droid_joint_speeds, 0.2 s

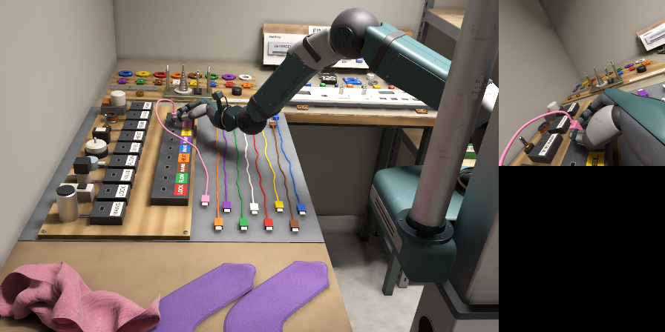R joints -48 64 80 -40 76, 563 607 59, 6 94 -34, 100 -5 4, 5, tips 17 33 124, 16 60 126, 7 45 63. Torso joints 626. Base. Camera -674 522 608, 87 -9 -49, -6 -100 6

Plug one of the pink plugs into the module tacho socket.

[0.00, 0.01, 0.00, -0.01, 0.00, 1.00, 0.000, 0.000, 0.000, 0.000, 0.000, 0.000, 0.000, 0.000, 0.000, 0.000, 0.000, 0.000, 0.00]
